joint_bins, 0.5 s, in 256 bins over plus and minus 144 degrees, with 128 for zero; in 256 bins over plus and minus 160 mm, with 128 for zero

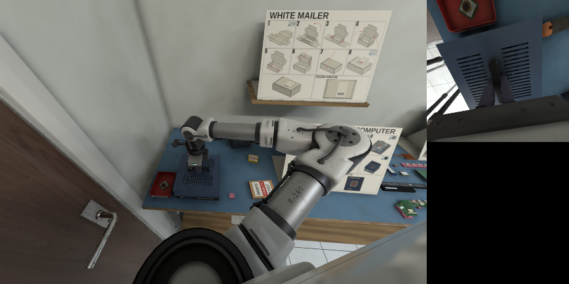R joints 74 105 -94 129 -81 78 -17, 607 -63 102, 0 -1 -100, 95 -32 0, 14. Torso joints 676. Base. Head -16 45. Camera 248 -23 620, 68 -20 -71, -28 -96 0

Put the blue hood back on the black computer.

127 127 127 128 127 127 128 2 128 128 128 128 128 128
